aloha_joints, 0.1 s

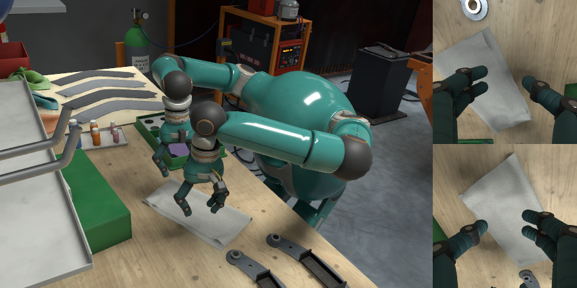R joints 130 36 -73 73 -76 97 80, 541 29 98, 2 6 -100, -98 22 -1, 43, tips 0 -31 146, 12 30 147, -12 30 147. L joints 126 63 -77 79 -73 99 34, 577 189 99, -1 -4 -100, 98 -22 0, 43, tips 0 31 145, 12 -30 147, -12 -30 147. Torso joints 374. Base. Camera 978 697 654, -56 -66 -51, -79 61 7
[2.208, 1.092, -1.349, 1.383, -1.275, 1.727, 0.591, 0.34, 0.000, 0.031, 0.145, 0.012, -0.030, 0.147, -0.012, -0.030, 0.147, 2.276, 0.628, -1.270, 1.279, -1.330, 1.686, 1.402, 0.34, 0.000, -0.031, 0.146, 0.012, 0.030, 0.147, -0.012, 0.030, 0.147, 0.374, 0.000, 0.000, 0.000]

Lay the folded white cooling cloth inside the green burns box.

[2.200, 1.062, -1.336, 1.358, -1.276, 1.737, 0.467, 0.35, 0.000, 0.031, 0.145, 0.012, -0.030, 0.147, -0.012, -0.030, 0.147, 2.285, 0.629, -1.274, 1.331, -1.315, 1.676, 1.590, 0.35, 0.000, -0.031, 0.146, 0.012, 0.030, 0.147, -0.012, 0.030, 0.147, 0.374, 0.000, 0.000, 0.000]
